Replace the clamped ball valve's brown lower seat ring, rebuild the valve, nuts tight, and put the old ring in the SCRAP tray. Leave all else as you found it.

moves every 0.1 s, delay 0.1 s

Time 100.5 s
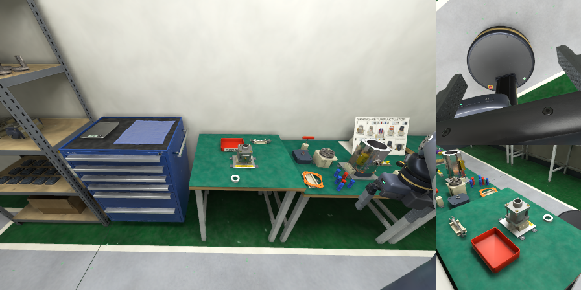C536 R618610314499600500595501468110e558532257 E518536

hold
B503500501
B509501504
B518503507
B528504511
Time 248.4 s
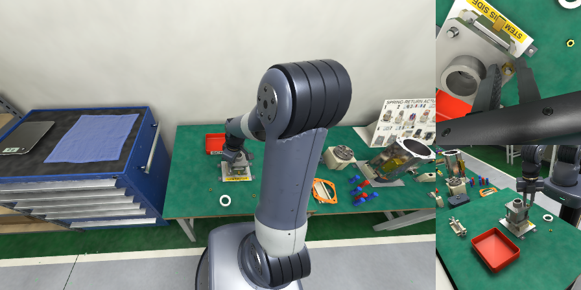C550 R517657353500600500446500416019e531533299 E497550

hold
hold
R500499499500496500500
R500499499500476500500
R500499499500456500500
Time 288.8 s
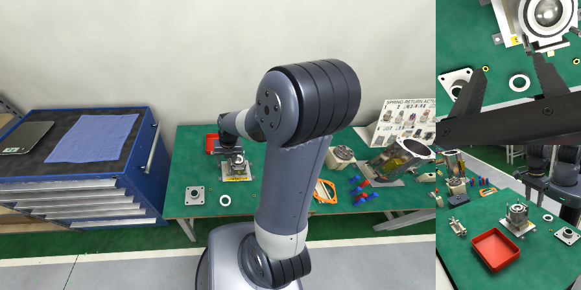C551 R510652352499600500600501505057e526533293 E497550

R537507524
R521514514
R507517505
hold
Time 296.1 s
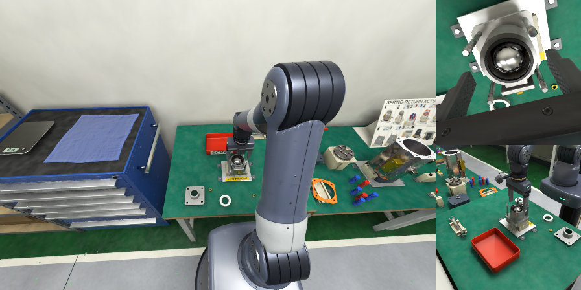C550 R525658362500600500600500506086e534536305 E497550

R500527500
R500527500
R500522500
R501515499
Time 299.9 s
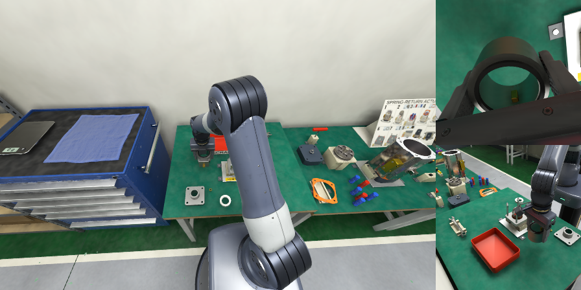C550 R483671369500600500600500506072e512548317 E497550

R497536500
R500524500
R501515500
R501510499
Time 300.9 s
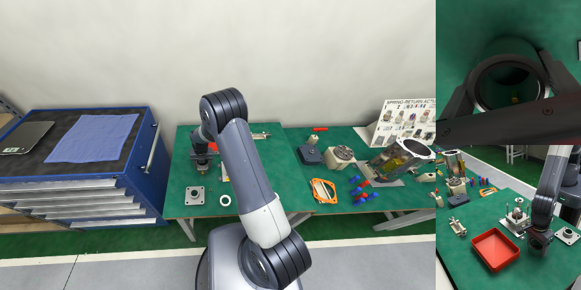C550 R481688369500600500600500506072e505560326 E497550

hold
hold
R501499500500500500515
hold
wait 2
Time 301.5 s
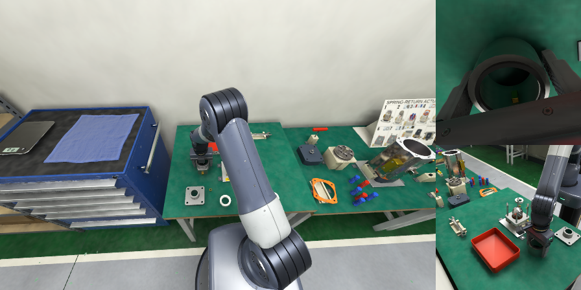C550 R481688370500600500600500506083e505560326 E497550

R501496499
R501486498
R501473498
R501460499
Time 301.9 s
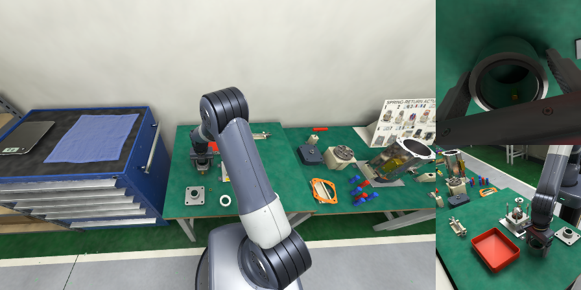C550 R481685369500600500600500506087e506558325 E497550

R505452498500500500469
R511449497
R519451495
R530458494
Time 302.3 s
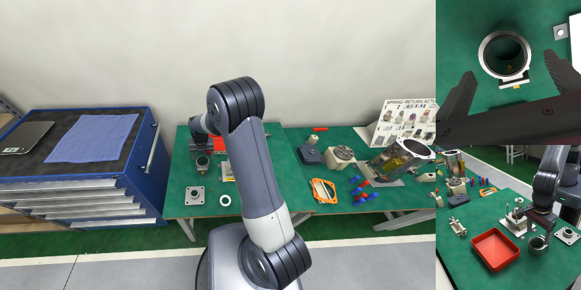C550 R483666369500600500600500506077e512547316 E497550

R540467492
R547477491
R551485490
R552493490
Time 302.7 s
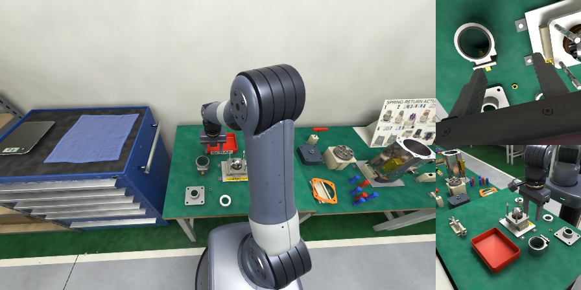C550 R499651366500600500600500506056e523537306 E497550

R551499490
R547508491
R538515492
R521520495
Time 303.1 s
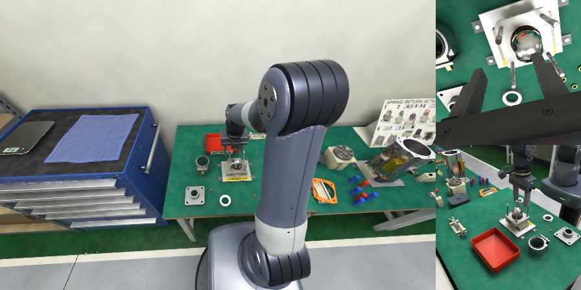C551 R517652361499600500600501505056e528536300 E497550

R506518499
R500510500
hold
hold
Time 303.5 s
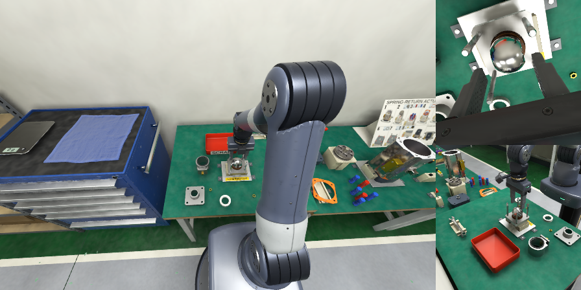C550 R525658362500600500600500506056e534535305 E497550

hold
R500508500
R500517500
R500523500
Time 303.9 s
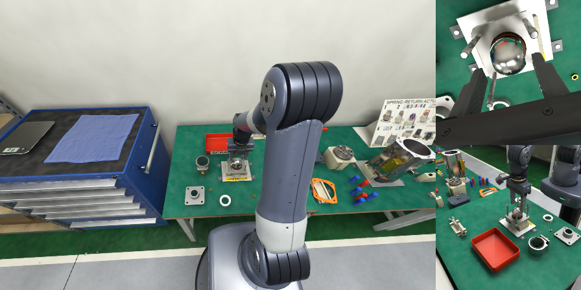C550 R522662360500600500600500505056e529538305 E497550

R501524500
R501520499
R501513499
R500506499
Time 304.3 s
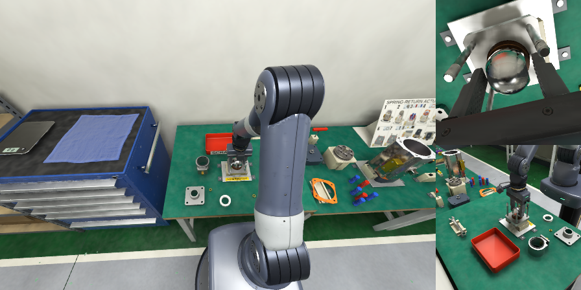C550 R525669362500600500600500506056e532540313 E497550

R500502499
hold
R501499499500500500475
hold
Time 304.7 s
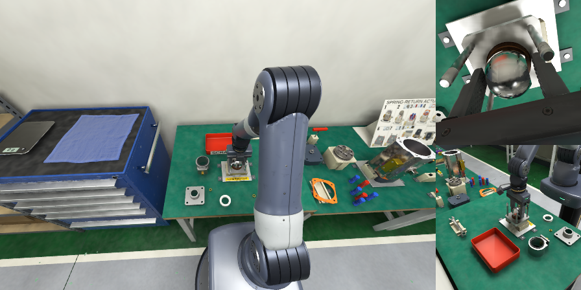C550 R525671362500600500600500506056e532541315 E497550

hold
hold
hold
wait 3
R500487500
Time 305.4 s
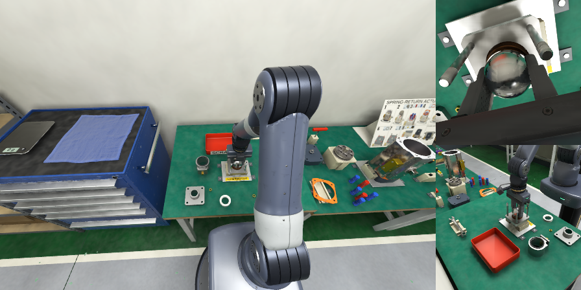C550 R525671362500600500600500506042e532541314 E497550

R500474500
R501462499
R502456498
R506457494
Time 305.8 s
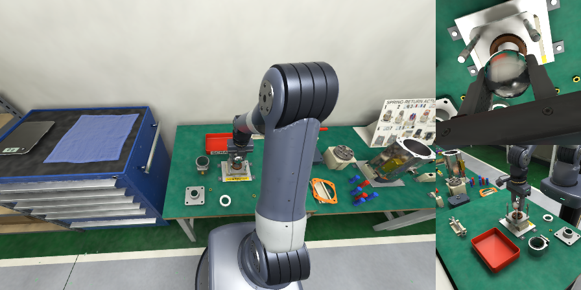C550 R525659361500600500600500506042e533537308 E497550

R514465488
R526480476
R536493467
R541501463
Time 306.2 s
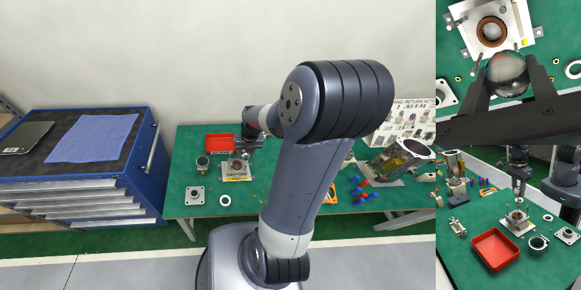C550 R534647354500600500600500506042e537530294 E497550

R542504463
R541509463
R540513464
R538520466
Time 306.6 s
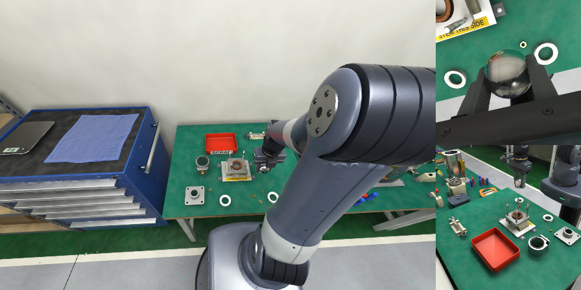C550 R548652337499600500600501505042e538529282 E497550

R536528469
R529537475
R521542482
R512538490
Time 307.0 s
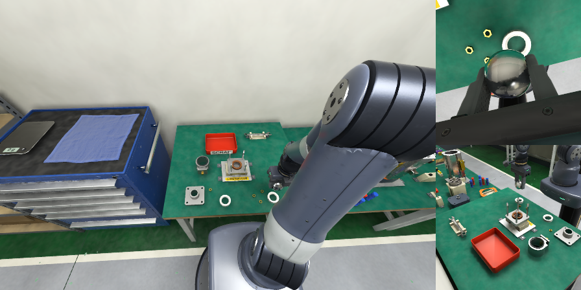C550 R562665325499600500600501505042e545531286 E497550

R505527496
R501514498
hold
hold
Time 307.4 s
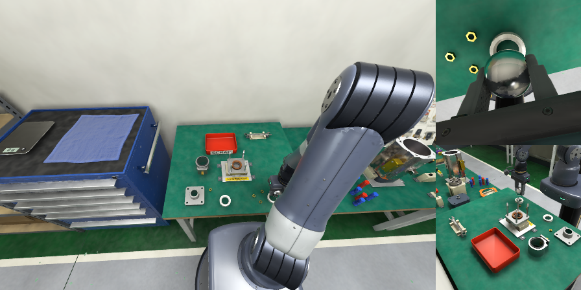C550 R567674325500600500600500506042e556534300 E497550

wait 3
R500499500
R500499501
hold
hold
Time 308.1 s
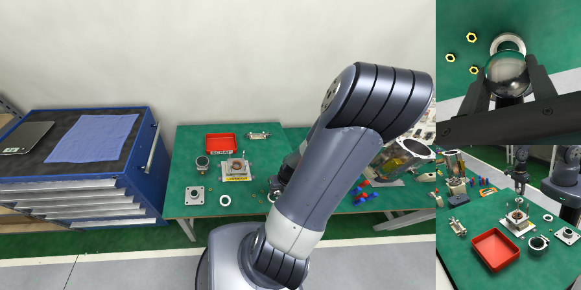C550 R564675324500600500600500505042e552536298 E497550

hold
R499509499
R499519499
R500521500
R501517500
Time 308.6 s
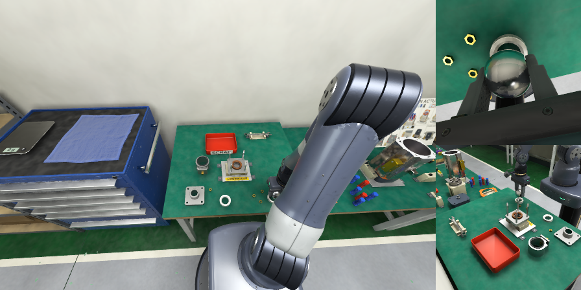C550 R563680324500600500600500505042e554539303 E497550

R500512499
R500509499
hold
hold
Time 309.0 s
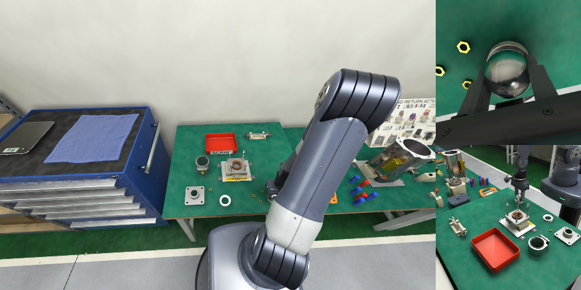C550 R567684325500600500600500506042e561542311 E497550

R500502499500500500514
hold
hold
hold
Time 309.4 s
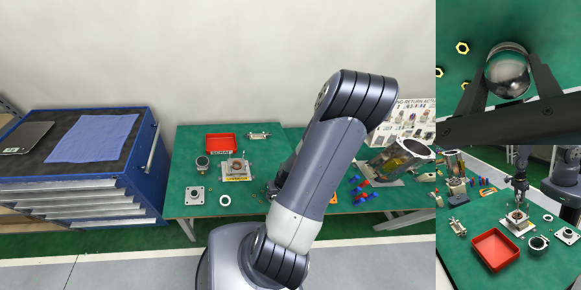C550 R564687323500600500600500505053e558544310 E497550

R500497500
R500487500
R499474500
R498459500
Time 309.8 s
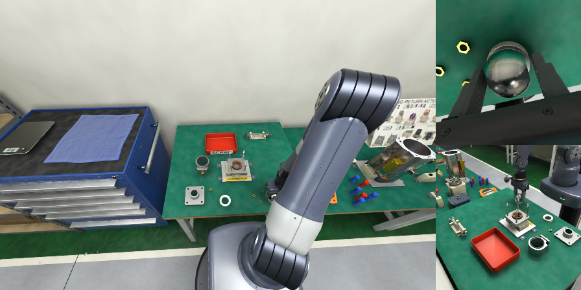C550 R567683325500600500600500506056e561541310 E497550

R496451503500500500509
R487452511
R477458520
R468467529
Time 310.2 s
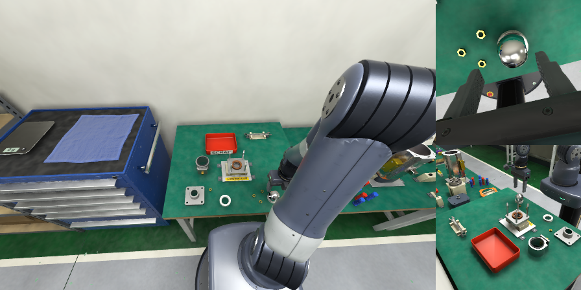C550 R561666326500600500600500505065e546532289 E497550

R463477533
R460485536
R459490537
R459495538500500501500
